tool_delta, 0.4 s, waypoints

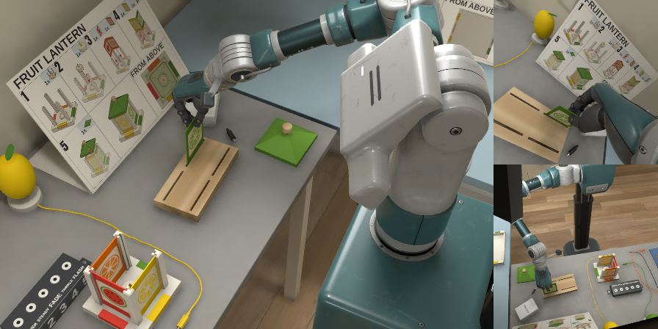R -120 960 941, 0 100 1, -92 0 40, 0, tips 15 38 125, 24 52 126, 7 52 126, -10 40 62, -22 39 56. Base. Camera 1092, 0 76 65, 100 0 0

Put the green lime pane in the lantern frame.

R502500415500500502501t501506499i499497499m500498499r500500500l501501499 B500500500
